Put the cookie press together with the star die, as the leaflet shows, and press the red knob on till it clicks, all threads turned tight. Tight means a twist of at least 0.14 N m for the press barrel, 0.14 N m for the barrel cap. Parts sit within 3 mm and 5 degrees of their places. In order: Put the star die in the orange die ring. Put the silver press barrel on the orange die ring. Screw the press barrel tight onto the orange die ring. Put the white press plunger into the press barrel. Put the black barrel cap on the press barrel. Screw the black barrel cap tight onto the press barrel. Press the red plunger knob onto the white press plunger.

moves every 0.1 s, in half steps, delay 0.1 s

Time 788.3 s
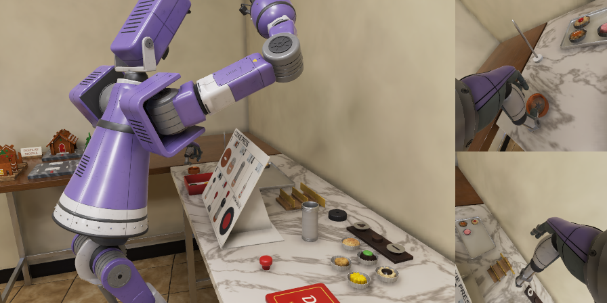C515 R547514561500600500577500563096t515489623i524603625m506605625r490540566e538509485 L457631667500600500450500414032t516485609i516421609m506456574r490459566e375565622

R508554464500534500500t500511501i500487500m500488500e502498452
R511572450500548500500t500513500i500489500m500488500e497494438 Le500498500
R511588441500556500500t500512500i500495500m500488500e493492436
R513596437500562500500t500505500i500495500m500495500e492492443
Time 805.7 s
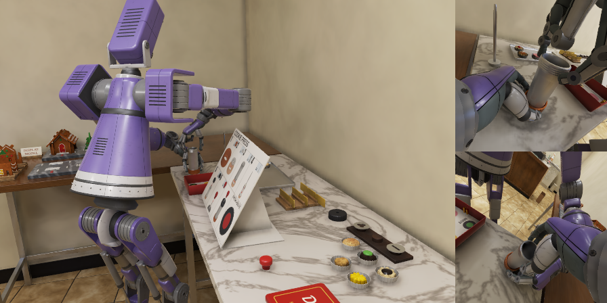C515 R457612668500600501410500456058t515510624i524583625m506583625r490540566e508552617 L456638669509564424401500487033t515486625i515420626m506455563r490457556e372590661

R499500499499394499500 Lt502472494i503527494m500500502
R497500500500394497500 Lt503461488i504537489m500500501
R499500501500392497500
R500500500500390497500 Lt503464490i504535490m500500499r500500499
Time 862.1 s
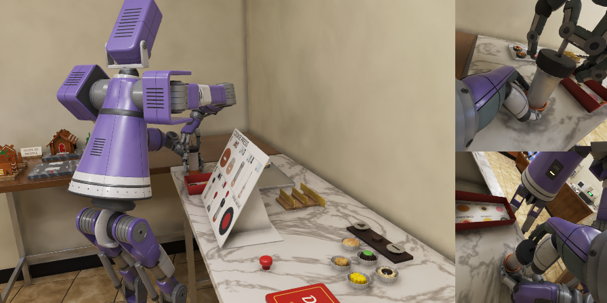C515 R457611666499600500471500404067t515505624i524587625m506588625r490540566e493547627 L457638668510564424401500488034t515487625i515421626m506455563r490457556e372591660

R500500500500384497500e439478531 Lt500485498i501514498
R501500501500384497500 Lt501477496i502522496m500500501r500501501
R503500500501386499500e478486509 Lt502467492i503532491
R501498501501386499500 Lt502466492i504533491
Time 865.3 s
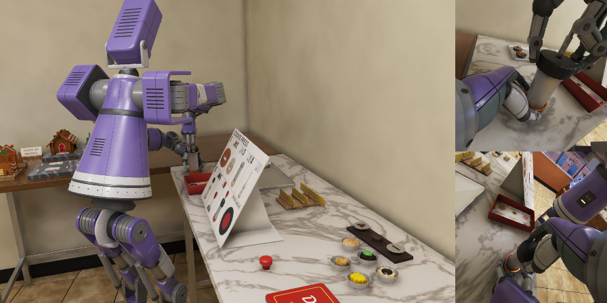C515 R457612666500600500466500406051t515514624i524579625m507580625r490542557e489547628 L457638668510564424401500488033t515487624i515422625m506455563r490457555e372591660

R501502501500604500500t502530494i498485498m499485497 Lt501477496i502522496
R500502500500604500500t501525495i499488498m500488497 Li502521496
R500502500500604500500t501518497i499491499m500491498 Lt501478496i502520496
R500502500500598500500t500513499i499493500m500493499
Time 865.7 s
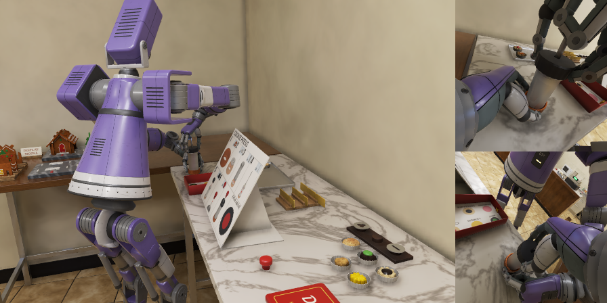C515 R457612666501600500414500449052t515513624i524580625m506581625r490543556e506549618 L457638668510564424401500488033t514487624i515422625m506455563r490457555e372591660

R501502499501594501500t500510499i499495500m500495499
R503502500501578501500t500504500i500498500m500498500 Lt502476496i503522496
R501500501500560500500t500501500i500501500m500501500 Lt502474495i503525495
R499500501500534500500t500499500m500501500 Lt502473495i503526494
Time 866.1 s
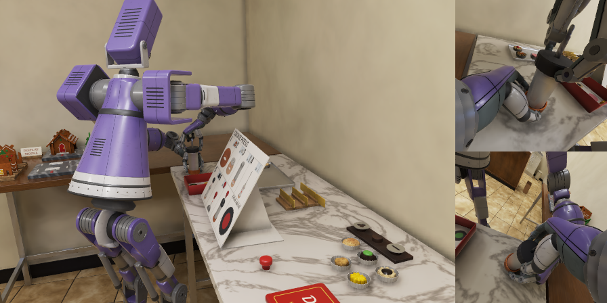C515 R457612666501600500400501507055t515511624i525581626m506582625r490543556e517547606 L457638668510564424401500487033t515486624i515422626m506455563r490457555e372591660

Ri500502500m500501500
R501500501501502501500t500498500i500502500m500502500
R500500500t500495500i500505500m500505500r500499501
Rt500493500i500506500m500506500r500498505 Lt502475496i503524495
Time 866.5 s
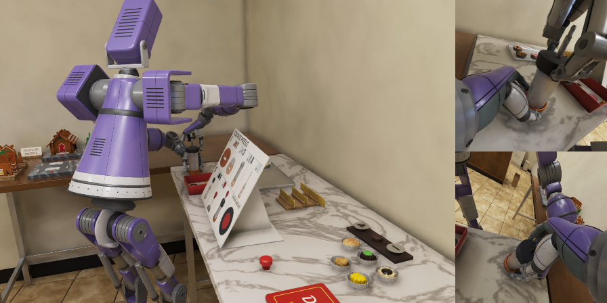C515 R457612666500600500401500512060t515509624i525584626m506584625r490543556e518547605 L457638668509564424401500488033t515486624i515422625m506455563r490457555e372591660

Rt500496500i499504500m500503500r500499505
R500500500499494499500t500499500m500501500r500499505 L500500500
R500502500499464499500t500501500r500499505 Lt502476496i502523495
R500502500500428500500r500499504
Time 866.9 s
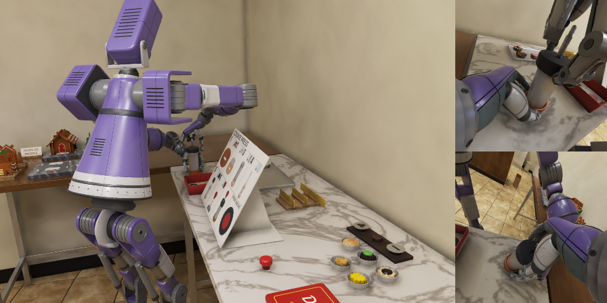C515 R457612666500600500400500500068t515505624i524588626m506588625r490541563e516547607 L457638668509564424401500487033t515486625i516422626m506455563r490457555e372591660

R500500503500404500500r500499503
R499500501500392500500
R497500500499386499500
R500500500500386497500
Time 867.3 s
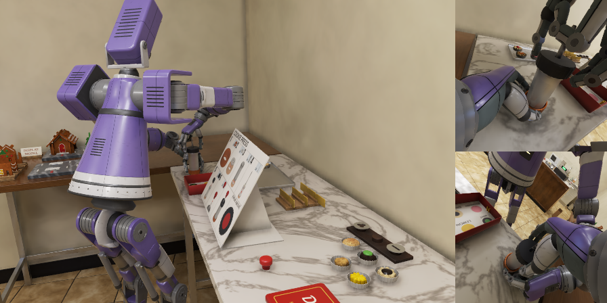C515 R457612666500600500429500429067t515505624i524588626m506588625r490540566e501549621 L457638668509564424401500488033t515486625i515422625m506455563r490457555e372591660

R500498500500386497500
R500500500499386499500
R500500500500386497500e443474530
R500500500501384499500 Lt501477496
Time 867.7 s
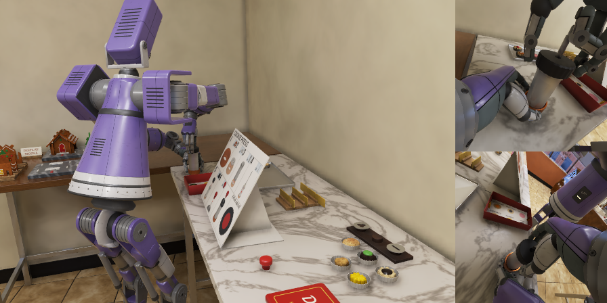C515 R457612666500600500508500400067t515505624i524588626m506588625r490540566e486546630 L457638668509564424401500488033t515486625i515422625m506455563r490457555e372591660

R501500499500384497500
R500500500499388499500
R499498501500386500500e503460500
R499500501500388500500e509444495
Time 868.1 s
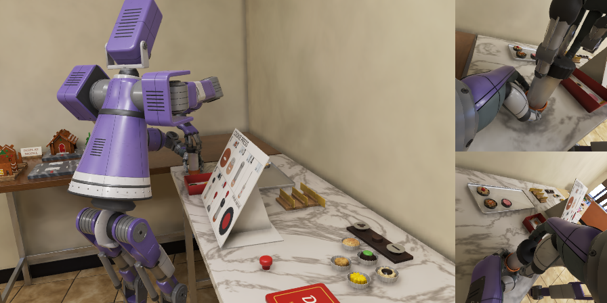C515 R457612666500600500581500442067t515505624i524588626m506588625r490540566e483539631 L457638668510564424401500487033t515486625i515422625m506455563r490457555e372591660

R501500499500386500500
R501500499500386500500
R501500499500388500500e546468477
R500500500500386500500e563484468
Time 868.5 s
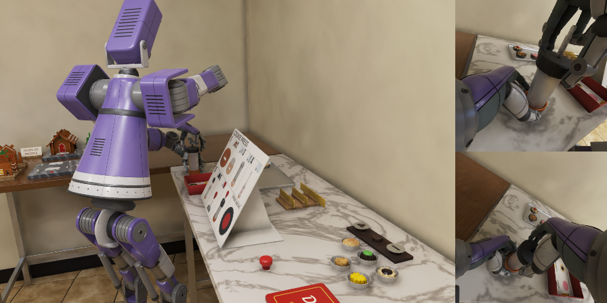C515 R457612666500600500594500535067t515505624i524588626m506588625r490540566e490529628 L457638668509564424401500488033t515486625i515422625m506455563r490457555e372591660

R500500500500388500500e579502456
R500498500500386500500t500502500i500499500m500498500
R500500500500396500500t500507500i500493500m500495500
R500500500500410500500t500505500i500491500m500495500
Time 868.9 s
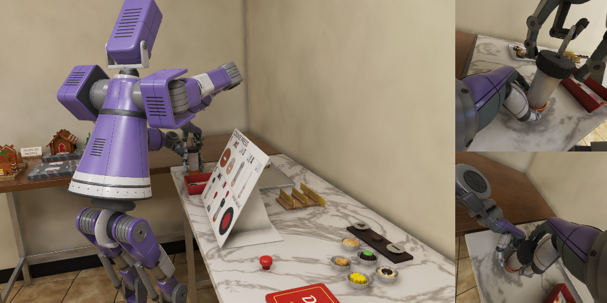C515 R457612666501600500538500593059t515509625i524583626m506584625r490540566e506527617 L457638668510564424401500487033t515486625i515422625m506455563r490457555e372591660

R500500500500444500500t500504500i500496500m500495500
Rt500504500i500497500m500495500
R501500501500518503500t500506500i500497500m500497500
R501502501500548503500t501522497i499488499m500490498r500501498
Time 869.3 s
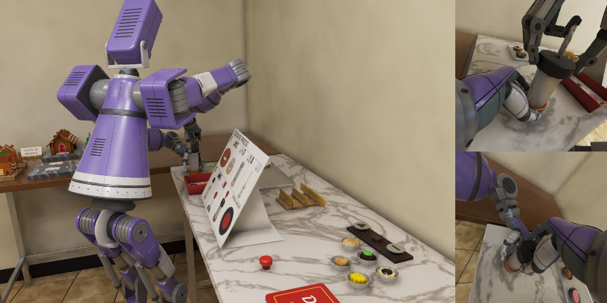C515 R457612666500600500532500595054t515511625i524580626m507581626r490540566e510526613 L457638668510564424401500487033t515486625i515422625m506455563r490457555e372591660

R500502503500578500500t503537491i498481497m499483495r500500497
R500502503499602499500t504542488i498479496m499480494r500500497
R500502500500612500500i498477495m499478494r500500497e431534552
R500500500500616500500t503537490i498479496m500481495r500500497
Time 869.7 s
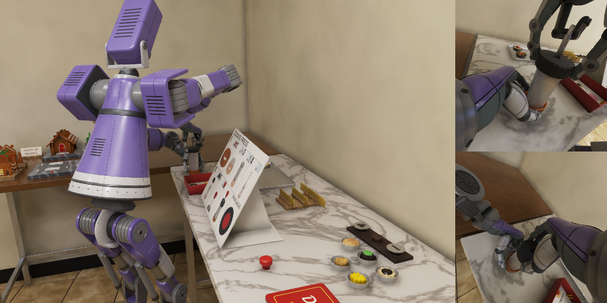C515 R457612666499600500583500556051t515514624i524579626m506580625r490540562e498532623 L457638668509564424401500488033t515486625i515422625m506455563r490457555e372591660

R500500500499614499500t502531493i498483497m500484496
R499502499499614499500t501523496i499487498m501488498r500501497e443530530
R499502499499614499500t501516498i499491499m501492499e445504526
R499500501500612500500t501512499i499493499m500494499r500501497
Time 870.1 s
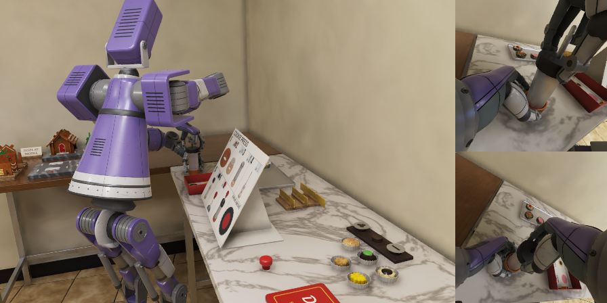C515 R457612666500600500592500462052t515512625i524579626m507581626r490541558e486537630 L457638668509564424401500488033t515486625i515422625m506455563r490457555e372591660

R499500501501610499500t501509499i499494499m500495499
R500502500500610500500t501508499i499495499r500501498
R500502500501612501500t502513499i499493499m500493499r500501500e500526497
R500502500501614501500t502521497i498489499m500490498
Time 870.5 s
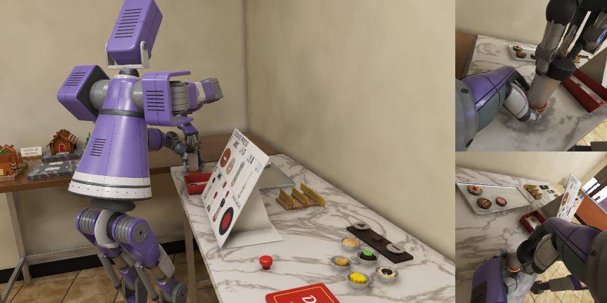C515 R457612666500600500532500405053t515512624i524579625m506581625r490542557e483544631 L457638668510564424401500487033t514486624i515422625m506455563r490457555e372591660

R501502501500614500500t503532493i498483497m500484496 Lt502476495
R501502501500612500500t503536491i498481497m499482495
R500502500501612499500t503534492i498482497m499483496r500500499e567506469
R501502499501612499500t502530493i498484497m500485496 Lt503473495i502525494
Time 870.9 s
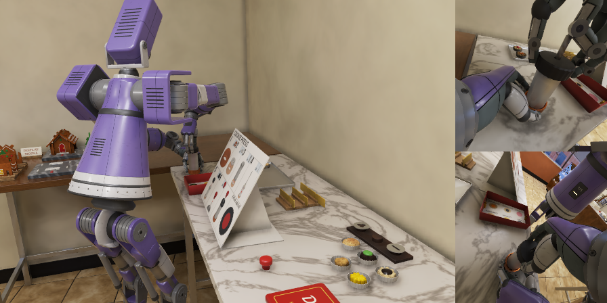C515 R457612666501600500458500409051t516513624i524579625m506580625r490543557e493547627 L457638668509564424401500488033t514487624i515422625m506455563r490457555e372591660

R500500500501600501500t501525495i498486498m501488497r500501499e578512452
R501500501501588501500t501519497i498489499m501490498 Lt503474495
R501500501500574500500t502514499i499492499m500493499 Lt504475496i503523495
R500502500500562500500t504511499i499493499m500494499 Lt504477496i503522495
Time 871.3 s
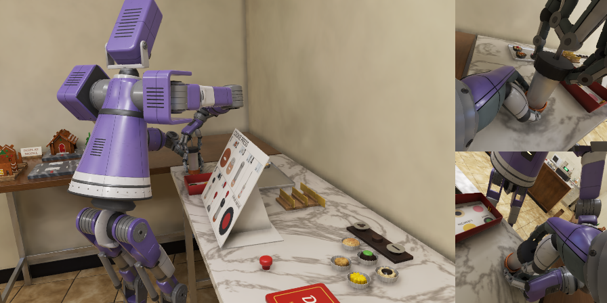C515 R457612666501600500411500455052t512513624i524579625m507581625r490543556e507548616 L457638668509564424401500488033t514487624i515422625m506455563r490457555e372591660

R500502500501552501500t505510499i498494499 Lt504478497i502521496
R503502500501542501500t506513499i498494500m499493499
R503500500500528500500t508520498i498490499m499490498 Lt504475496i502524495
Rt509529495i497486498m499485497 Lt505473495
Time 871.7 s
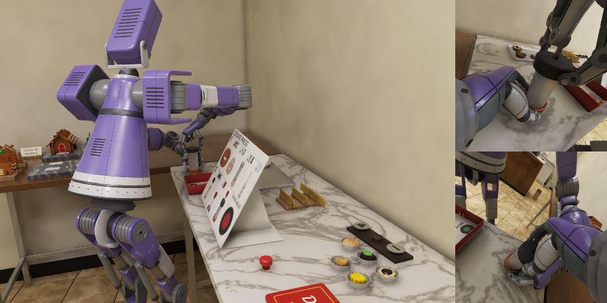C515 R457612666500600500401500485052t511513624i525579625m507581625r490543556e513548610 L457638668509564424401500488033t513487624i515422625m506455563r490457555e373591660

Rt510529494i497485497m499484496 Lt505474496
Rt510527495m499485497 Lt506474495
Rt509521497i497489498m499488497 Lt505479497i501520496
Rt503508500i499496500m500496500 Lt502492499i500508499
Rt500499500i500501500m500501500 Lt500501500i500499500
Rt500499500i500501500m500501500 Lt500501500
Rt500499500i500502500m500502500 Lt500501500i500498500
